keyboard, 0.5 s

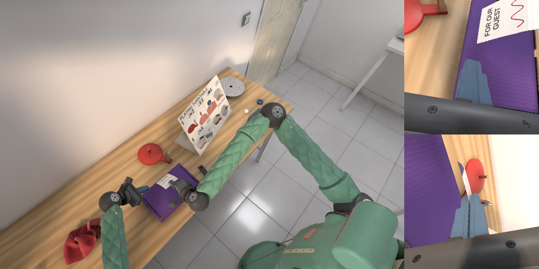R -105 1058 440, -61 53 59, -38 -85 37, 0. L -233 1106 430, 54 64 55, 71 0 -70, 0. Base. Camera 1249, 3 82 56, 100 -4 0

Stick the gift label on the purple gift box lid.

R> d4 f60 s10 x1 L> d22 f8 w13
